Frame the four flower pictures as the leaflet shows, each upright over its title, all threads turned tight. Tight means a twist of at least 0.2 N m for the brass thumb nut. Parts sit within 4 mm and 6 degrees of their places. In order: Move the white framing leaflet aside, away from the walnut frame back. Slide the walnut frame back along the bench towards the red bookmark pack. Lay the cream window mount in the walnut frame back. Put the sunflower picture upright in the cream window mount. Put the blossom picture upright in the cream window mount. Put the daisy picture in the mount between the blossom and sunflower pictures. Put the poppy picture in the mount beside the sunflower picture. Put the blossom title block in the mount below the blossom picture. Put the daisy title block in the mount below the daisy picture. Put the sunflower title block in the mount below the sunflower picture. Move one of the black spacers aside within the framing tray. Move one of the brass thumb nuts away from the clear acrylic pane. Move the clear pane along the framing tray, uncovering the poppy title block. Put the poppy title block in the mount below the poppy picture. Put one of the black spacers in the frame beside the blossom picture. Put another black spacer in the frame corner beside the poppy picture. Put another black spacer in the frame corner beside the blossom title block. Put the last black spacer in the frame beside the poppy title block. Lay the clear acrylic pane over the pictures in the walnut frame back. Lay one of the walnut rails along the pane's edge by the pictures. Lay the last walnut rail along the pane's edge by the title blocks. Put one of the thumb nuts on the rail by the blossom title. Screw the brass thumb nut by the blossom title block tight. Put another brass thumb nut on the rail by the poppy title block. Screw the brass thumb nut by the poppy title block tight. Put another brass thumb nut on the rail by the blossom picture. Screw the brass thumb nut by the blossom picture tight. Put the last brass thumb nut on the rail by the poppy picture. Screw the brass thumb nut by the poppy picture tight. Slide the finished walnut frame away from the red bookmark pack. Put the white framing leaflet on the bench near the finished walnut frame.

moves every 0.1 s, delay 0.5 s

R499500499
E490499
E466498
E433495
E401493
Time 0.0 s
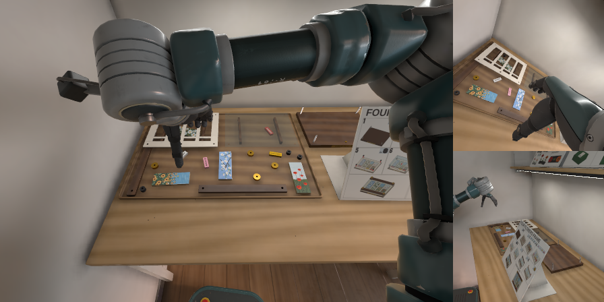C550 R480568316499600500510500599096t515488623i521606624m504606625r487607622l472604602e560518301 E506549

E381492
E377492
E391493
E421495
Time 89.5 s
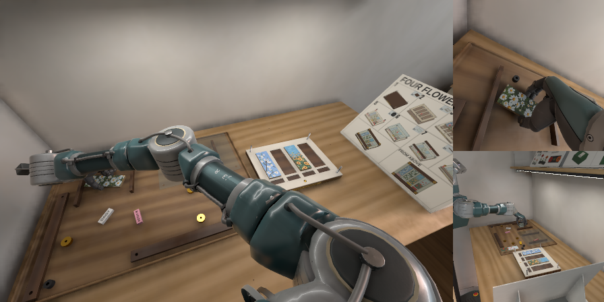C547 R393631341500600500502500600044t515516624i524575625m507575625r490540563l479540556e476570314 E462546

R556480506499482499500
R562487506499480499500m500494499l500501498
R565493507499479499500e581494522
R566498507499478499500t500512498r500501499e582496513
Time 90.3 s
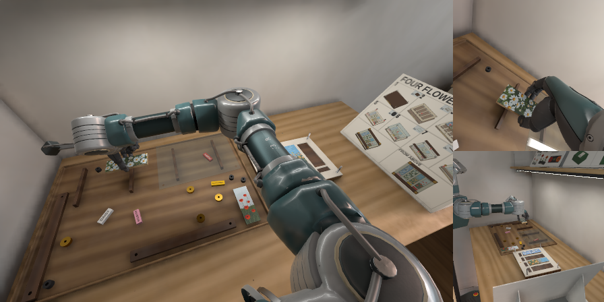C547 R423610345499600501468499595043t515516624i524574625m506574625r490541557l478541552e510559335 E462546

R565500507499478500500
R565499508500479500500
R565500507500479500500
R565499508500478500500
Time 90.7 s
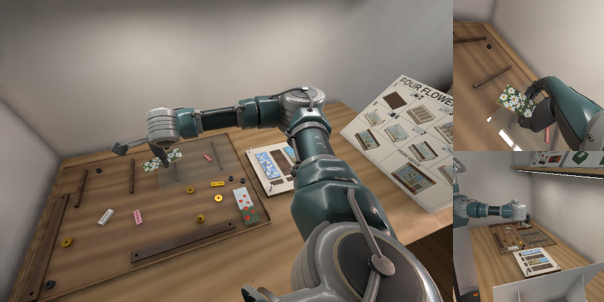C547 R451611348500600500439500579043t515516624i524574625m506574625r490542556l478542551e545559337 E462546

R565499509500478500500
R565500509499479500500
R565500508499478499500
R566500508500478499500
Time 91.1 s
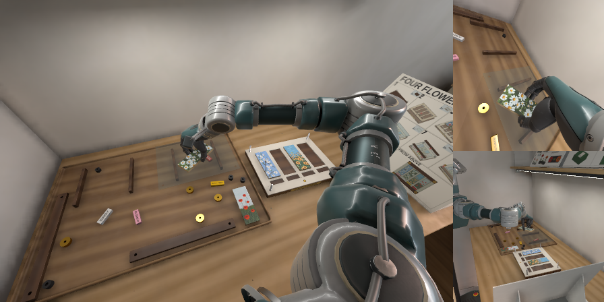C547 R476610351500600500420500559043t515516624i524574625m506574625r490542556l478542551e578556326 E462546

R565500508500478500500
R565502508500478500500e511502485
R565506508500478499500e506503491
R562510508499478499500e502502498
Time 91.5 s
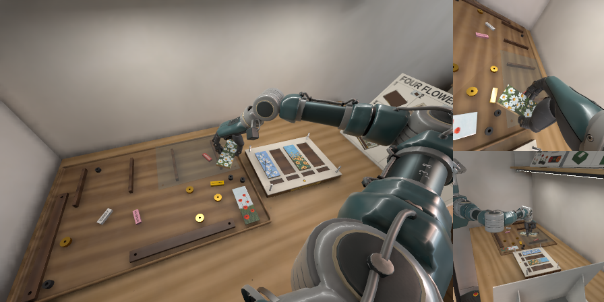C547 R507610356499600500404500528043t515516624i524574625m506574625r490542556l478542551e597554308 E462546

R556515507499480499500e499501504
R536522504499487499500
R517527501500494498500
R504526499500497498500
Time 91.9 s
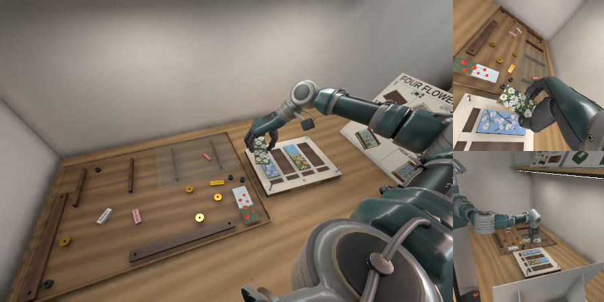C547 R532610359499600500400499500043t515516624i524574625m506574625r490542556l478542551e605553298 E462546

R501520499
R499511499
hold
R500500498
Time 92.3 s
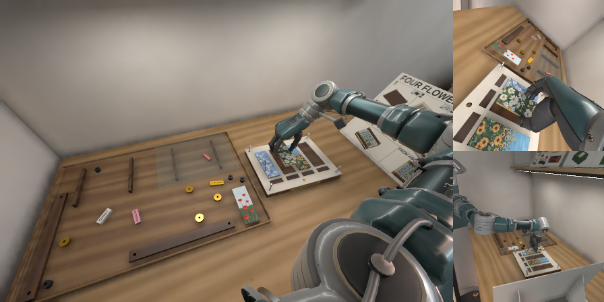C547 R554616362499600500403499475043t515516624i524574625m506574625r490542556l478542551e605554297 E462546

R500499498
hold
hold
hold
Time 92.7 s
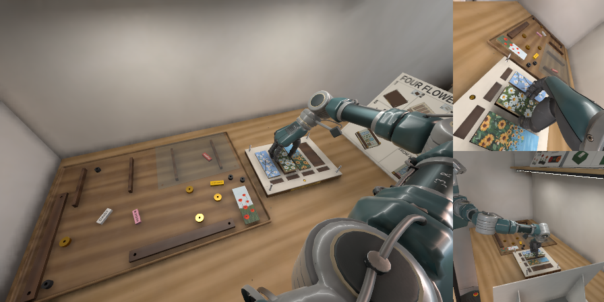C547 R556625362500600500404500472043t515516624i524574625m506574625r490542556l478542551e604554299 E462546

R499498498
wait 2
R499499499
hold
R499501499
R500504499501500501500
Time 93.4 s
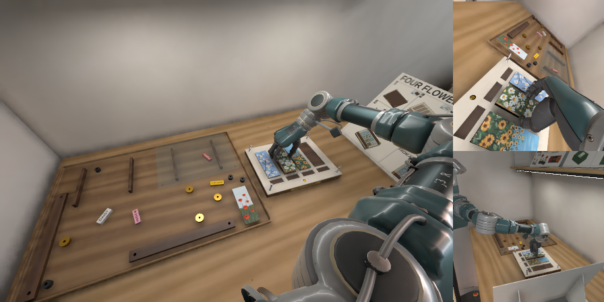C547 R556625362500600500404500472043t515516624i524574625m506574625r490542556l478542551e604554299 E462546

R500505500
R500504500
R499503499
hold
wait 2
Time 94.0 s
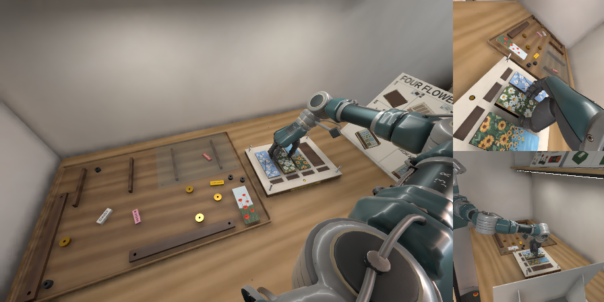C547 R555626362500600500404500472043t515516624i524574625m506574625r490542556l478542551e604554300 E462546

R501499498501500500500
R501500498t500510499i500495499m500495499
Rt500503500i500498500m500498500
Rt500499500i500501500m500501500
